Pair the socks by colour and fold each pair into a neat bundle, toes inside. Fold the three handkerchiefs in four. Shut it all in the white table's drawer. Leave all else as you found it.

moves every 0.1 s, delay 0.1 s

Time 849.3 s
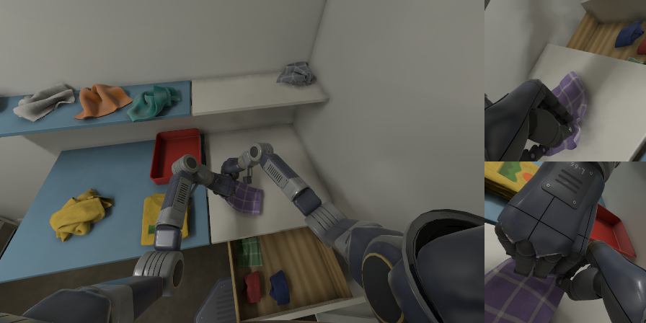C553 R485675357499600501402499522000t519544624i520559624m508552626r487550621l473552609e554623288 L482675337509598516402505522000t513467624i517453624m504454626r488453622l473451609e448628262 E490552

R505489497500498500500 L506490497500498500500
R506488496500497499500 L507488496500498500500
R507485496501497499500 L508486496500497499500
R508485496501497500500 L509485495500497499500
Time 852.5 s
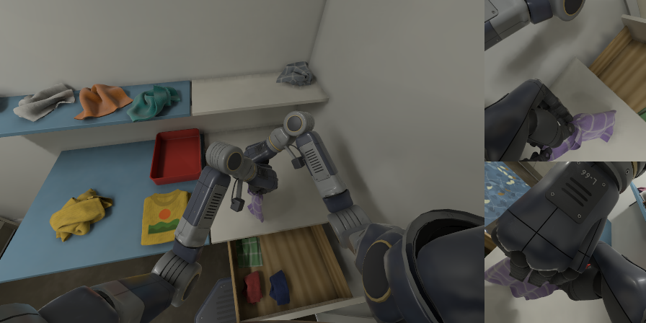C553 R509637341499600506401500484000t519544624i520559624m508552626r487550621l473552609e567622286 L513637322494598517400495496000t513467624i517453624m504454626r488453622l473451609e458628261 E490552

hold
hold
hold
hold
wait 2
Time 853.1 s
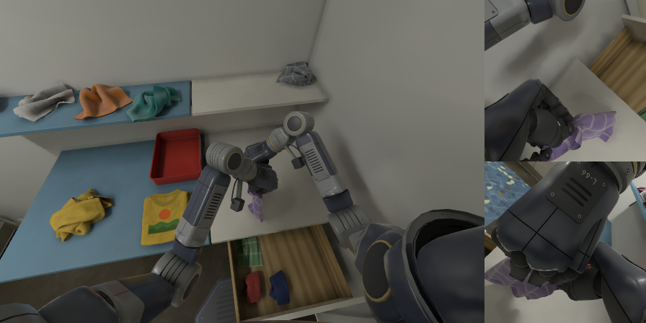C553 R509637341499600506401500484000t519544624i520559624m508552626r487550621l473552609e567622286 L513637322494598517400495496000t513467624i517453624m504454626r488453622l473451609e457628261 E490552

hold
hold
B497499500
B487497500
B473493500
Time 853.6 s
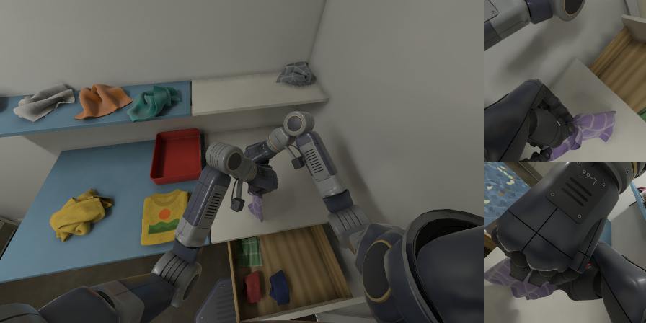C553 R509637341499600506401500484000t519544624i520559624m508552626r487550621l473552609e567622286 L513637322494598517400495496000t513467624i517453624m504454626r488453622l473451609e458628260 E490552

R501498494501499500500 B460489501
R502497493 B450487501
B445486500
B444485500
